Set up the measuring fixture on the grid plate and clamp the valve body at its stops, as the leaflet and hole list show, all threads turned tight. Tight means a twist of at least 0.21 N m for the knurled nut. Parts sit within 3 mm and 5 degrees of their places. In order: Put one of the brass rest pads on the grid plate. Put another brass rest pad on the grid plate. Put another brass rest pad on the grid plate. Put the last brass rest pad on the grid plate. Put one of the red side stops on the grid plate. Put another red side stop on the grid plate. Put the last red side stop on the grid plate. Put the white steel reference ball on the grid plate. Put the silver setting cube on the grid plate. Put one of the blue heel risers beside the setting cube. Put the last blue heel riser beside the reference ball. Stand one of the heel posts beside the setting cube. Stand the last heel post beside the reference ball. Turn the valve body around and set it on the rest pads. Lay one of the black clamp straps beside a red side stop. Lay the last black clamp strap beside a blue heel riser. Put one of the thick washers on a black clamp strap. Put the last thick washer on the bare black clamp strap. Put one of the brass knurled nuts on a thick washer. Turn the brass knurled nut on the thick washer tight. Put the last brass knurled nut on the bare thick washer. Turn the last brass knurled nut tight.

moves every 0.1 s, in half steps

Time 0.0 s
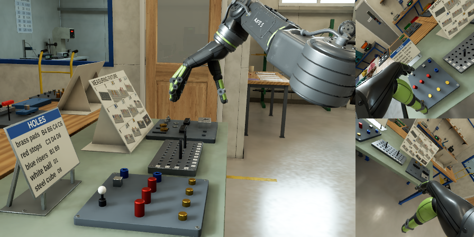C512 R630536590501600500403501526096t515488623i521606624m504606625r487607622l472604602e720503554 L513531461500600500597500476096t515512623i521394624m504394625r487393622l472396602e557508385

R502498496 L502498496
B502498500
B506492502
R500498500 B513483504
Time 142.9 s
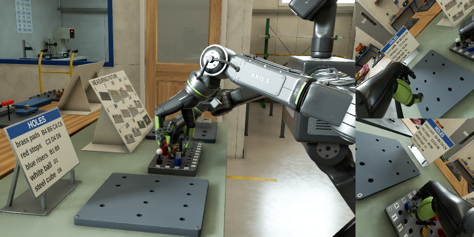C512 R501586518501600501406501467009t515529624i515561626m507545563r490543556l478542551e543559597 L498557451500600500595500469028t515483624i515423625m506457575r490460566l478461560e581527401

R502480501t500490500i500512500m500500502r500499502l500499501
R504468502t500479500i500523499m500497504r500496503l500499503
R507450510499488502500t500475500i500527499m500499507r500499505l500499503
R509440524499474502500t500483500i500518500m500500506r500499504l501499506
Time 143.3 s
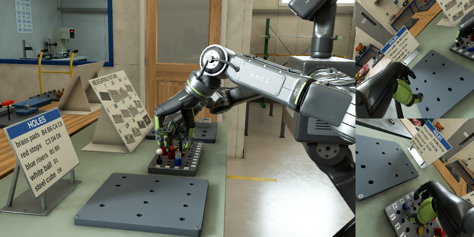C512 R502580518501600500407501464038t515510625i515584625m507543567r490540559l478541553e542556597 L498557451500600500595500469028t515483624i515423625m506457575r490460566l478461560e581527401

R513442552502458501500m499501506r500501505l501499505
R521456580500446500500m499500504r500499505
R526472598500440500500t500499500r500499503
R528488603500438500500m500500501r500500502l500500501
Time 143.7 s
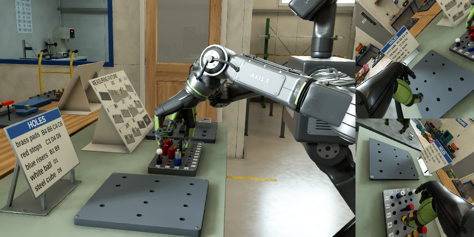C512 R505570533500600501426500432051t515502624i515592626m506543573r490540565l479540558e545553615 L498557451500600500595500469028t515483624i515423625m506457575r490460566l478461560e581527401

R528498603501438498500m500500501r500500501
R528504603501440498500
R527506600500440500500
R526508602500438500500
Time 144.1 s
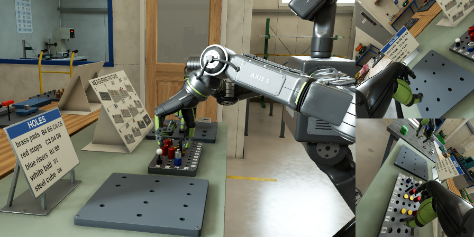C512 R510570555499600501463500407051t515501624i515592626m506543574r490540566l478540559e556555632 L498557451500600500595500469028t515483624i515423625m506457575r490460566l478461560e582527401

R525510604501440498500
R527508605501440498500
R528508603501438498500
R528510603501438498500
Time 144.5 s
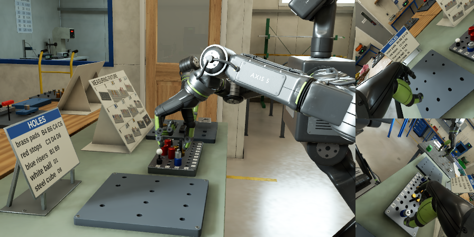C512 R516572577499600500508500400051t515501624i515592626m506543574r490540566l478540559e564554641 L498557451500600500595500469028t515483624i515423625m506457575r490460566l478461560e582527401

R526510602501440498500e518482524
R527510605501438498500e516466527
R528508603503438499500e515452529
R528508603503440499500e515444529
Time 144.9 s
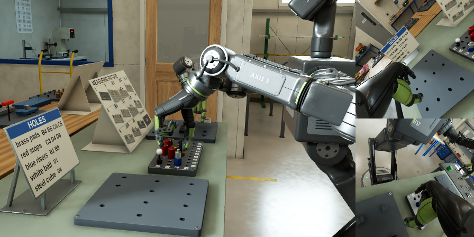C512 R521574598499600499551500414051t515501624i515592626m506543574r490540566l478540559e568548648 L498557451500600500595500469028t515483624i515423625m506457575r490460566l478461560e582527401

R525508599503442497500e514450522
R524508597503442499500e511448518
R525506595503444499500e517428521
R525508595503446499500e516412518 Le500502500
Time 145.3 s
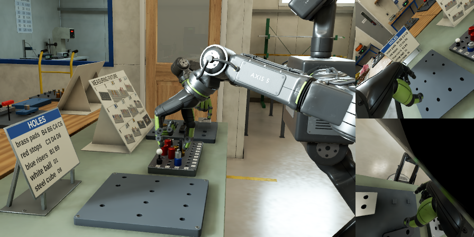C512 R525576616499600499579501439051t515501624i515592626m506543574r490540566l478540559e572535653 L498557451500600500595500469028t515483624i515423625m506457575r490460566l478461560e582527401

R526506596503444499500e515414511 Le498500499
R527508600503440499500e517426506
R525512595501448498500e514450504
R522516587501460498500e519476507
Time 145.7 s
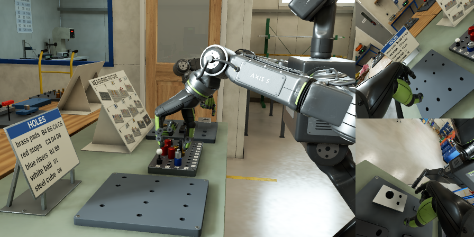C512 R531578639500600499598500480051t515501624i515592626m506543574r490540566l478540559e576520655 L499557451500600500595500469028t515483624i515423625m506457575r490460566l478461560e582528401

R518520570503474499500e516492508
R513524548
R507518528
R504512511
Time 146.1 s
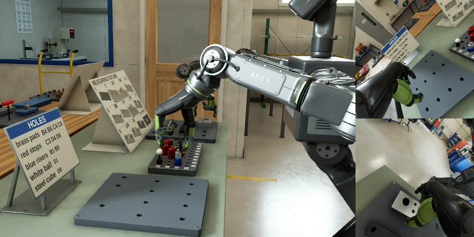C512 R533583651500600500600500491051t515501624i515592626m506543574r490540566l478540559e579520656 L498557451500600500595500469028t515483624i515423625m506457575r490460566l478461560e582527401

hold
hold
R503498499
hold
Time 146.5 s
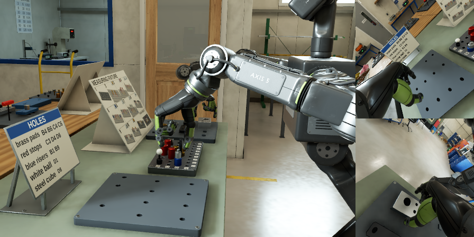C512 R533583651500600500600500491051t515501624i515592626m506543574r490540566l478540559e579520656 L498557451500600500595500469028t515483624i515423625m506457575r490460566l478461560e582527401

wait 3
R501500498
hold
hold
R503500499t500501500
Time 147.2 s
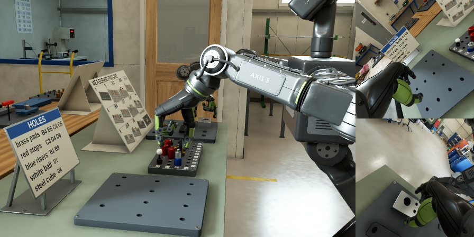C512 R533584651500600500600500491051t515501624i515592626m506543574r490540566l478540559e578520656 L498557451500600500595500469028t515483624i515423625m506457575r490460566l478461560e582527401

R503508499499498502500t500505500i500496500
R501518498497498501500
R501524498t500505500
R501524498t500505500i500496500
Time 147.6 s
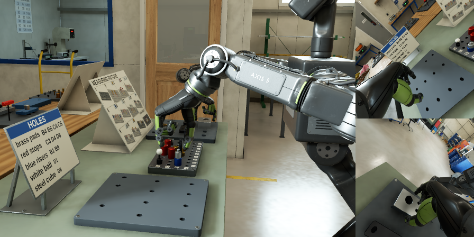C512 R533588650500600499600500492044t515507624i515588626m506543574r490540566l478540559e578522656 L498557451500600500595500469028t515483624i515423625m506457575r490460566l478461560e582527401

R503518499
R503510499t500504500i500496500
R502504501t500504500i500496500
R502500501t500504500i500496500
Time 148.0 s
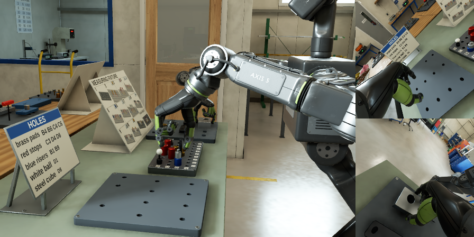C512 R533590650500600499600500492038t515510624i515583626m506543574r490540566l478540559e578523656 L498557451500600500595500469028t515483624i515423625m506457575r490460566l478461560e582527401

Rt500499500i500496500
Rt500498500i500496500
Rt501512499i501489499m500500499r500500499
Rt502527496i502476495m500500497r500500497l500500498
Rt503537491i504466490l501500497
Rm500500497r500500497
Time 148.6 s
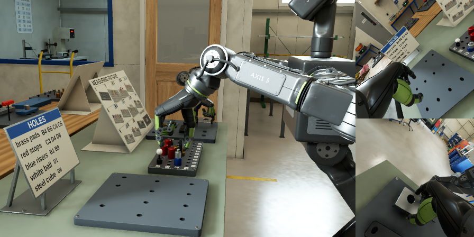C512 R533590650500600499600500492034t515512624i516579625m506543572r490540563l479540557e578523656 L498557451500600500595500469028t515483624i515423625m506457575r490460566l478461560e582527401

Rt503537490i504464489m500500497r500500497l501501498
Rm501500497r500500497l500500498
Rm501500497r500500497l500500498
hold
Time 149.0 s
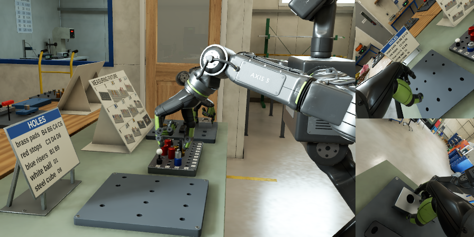C512 R533590650500600499600500492033t515513624i519579626m507543568r490540560l479540555e578523656 L498557451500600500595500469028t515483624i515423625m506457575r490460566l478461560e582527401

Ri500464489m500500497r500501497l500501498
R503490499
R502480496t505537490m500500497l500501498
R496466480500512500500m500501498r499501499l500501498
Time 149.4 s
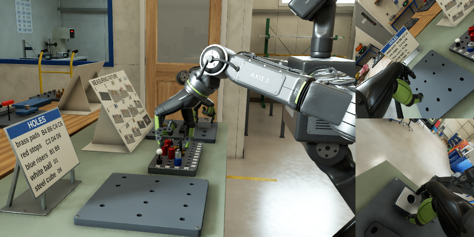C512 R533589650500600499600500492033t516513624i514579625m507543565r491541557l478541552e578522656 L498557451500600500595500469028t515483624i515423625m506457575r490460566l478461560e582527401

R491460463500528500500
R485458447500546500500e488486492
R483462437500560500500t501537490m500501499r500502499e494488495
R482466434499566502500e503488499
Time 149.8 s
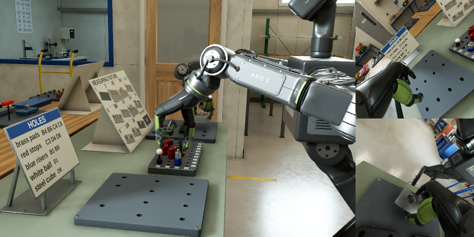C512 R530581640500600500592500461034t517513624i513579625m507545563r490542556l478542551e576520655 L498557451500600500595500469028t515483624i515423625m506457575r490460566l478461560e582527401

R484468435499566502500
R484470435499566502500
R484470435497566501500
R482470434497568501500e518490508
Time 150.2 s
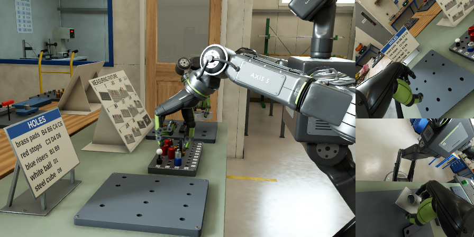C512 R526576626499600500563500422034t516513624i513579625m507545563r490543556l478542551e579519656 L498557451500600500595500469028t515483624i515423625m506457575r490460566l478461560e582528401

R481472432499568502500t500537490e520490509
R483472433499566502500e520490509
R483472433497566501500e523488508
R482470434497568501500e519488507
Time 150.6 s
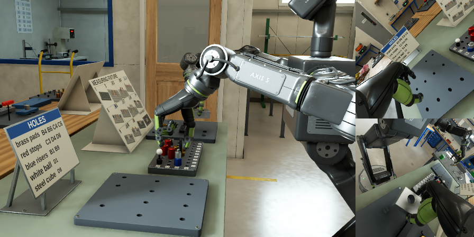C512 R521571611500600501518501402034t515513624i513579625m507545563r490543556l478542551e583516658 L498557451500600500595500469028t515483624i515423625m506457575r490460566l478461560e582527401

R482470434499566502500e518482504
R483470433498566504500e515474500
R483472433499566502500
R480470434499568502500
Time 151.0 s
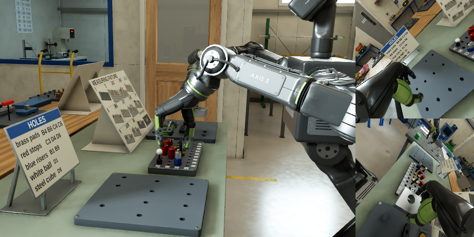C512 R517565597501600501470501405034t515513624i513579625m507545563r490543556l478542551e585511658 L499557451500600500595500469028t515483624i515423625m506457575r490460566l478461560e582528401

R480470434499566502500
R482470434498566504500
R483472437498564504500
R483472437499564502500e471418449
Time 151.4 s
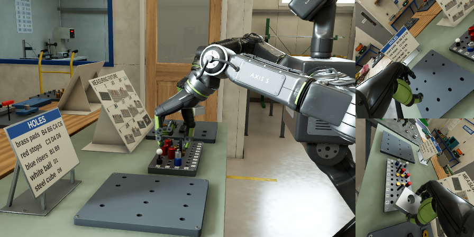C512 R513560583500600501429501430034t515513624i513579625m507545563r490543556l478542551e582500653 L498557451500600500595500469028t515483624i515423625m506457575r490460566l478461560e582528401

R484472435499564502500t500537490
R484474435499564502500e454434428
R482476434500566500500e446450422
R480482434497566501500e442452405
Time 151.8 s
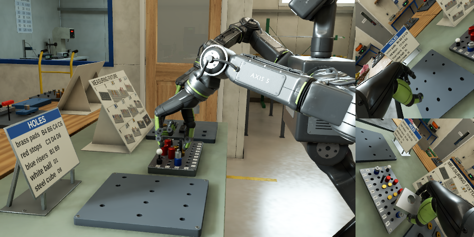C512 R508555569501600501404501471034t512513624i513579625m507545563r490543556l478542551e572485637 L498557451500600500595500469028t515483624i515423625m506457575r490460566l478461560e582527401

R480490434497566501500e444452393
R484506435499556502500e446468392
R485522438499542502500t505537491e448488401
R487540452500524500500e453508425
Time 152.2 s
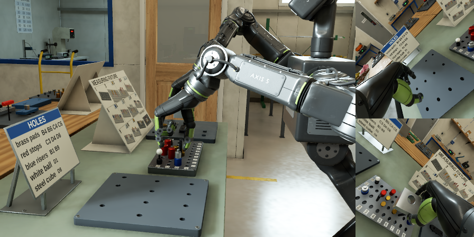C512 R505556556500600501400500508034t511513624i514579625m507545563r490543556l478542551e561479615 L498557451500600500595500469028t515483624i515423625m506457575r490460566l478461560e582527401

R491552467e454530457
R496564480e453550483
R499566488497500501500e457560493
R500556496e465560504
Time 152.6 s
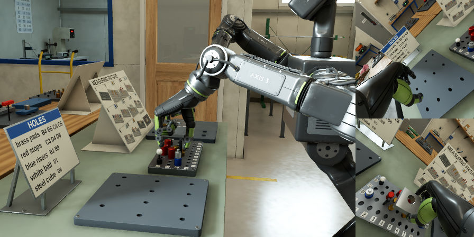C512 R502571549501600500401501515034t513513624i514579625m507545563r490543556l478542551e551488609 L498557451500600500595500469028t515483624i515423625m506457575r490460566l478461560e582527401

R503546499
R503526499
R504510500
hold
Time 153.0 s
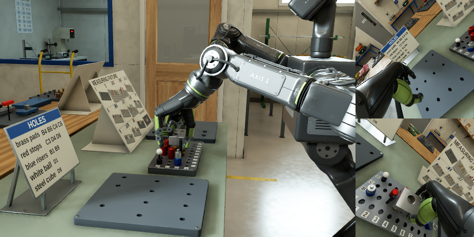C512 R502578548501600500401501515034t513513624i514579625m507545563r490543556l478542551e548494610 L498557451500600500595500469028t515483624i515423625m506457575r490460566l478461560e582527401

R503496503
hold
hold
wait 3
R503494503
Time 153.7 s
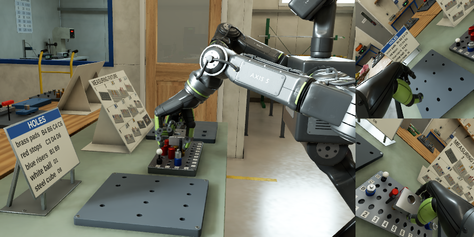C512 R502578548501600500401501515034t513513624i514579625m507545563r490543556l478542551e548494610 L498557451500600500595500469028t515483624i515423625m506457575r490460566l478461560e582527401

hold
hold
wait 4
R502498501
R500502500496502500500
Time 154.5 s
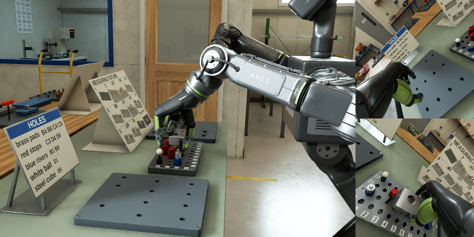C512 R502578548501600500401501515034t513513624i514579625m507545563r490543556l478542551e548494610 L498557451500600500595500469028t515483624i515423625m506457575r490460566l478461560e582527401

R500504500495504502500
R501504503
R504504502
R504504502
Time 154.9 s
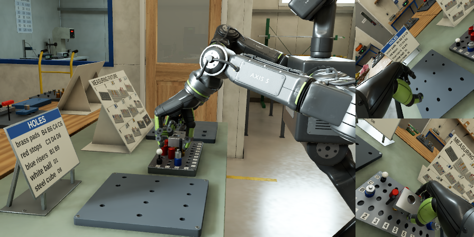C512 R502580548500600498401500517034t513513624i514579625m507545563r490543556l478542551e547496610 L498557451500600500595500469028t515483624i515423625m506457575r490460566l478461560e582527401

R502504501
R502504501
R501504503
R503504503
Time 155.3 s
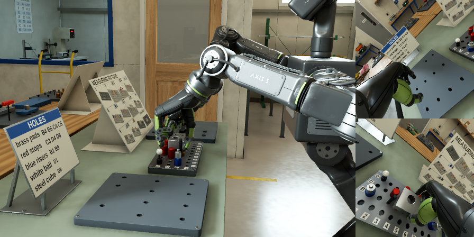C512 R502582548500600498401500516034t513513624i514579625m507545563r490543556l478542551e546497610 L498557451500600500595500469028t515483624i515423625m506457575r490460566l478461560e582527401

R502504501
R500504500e493516501
R500504500e493522506
R500502500e495520506
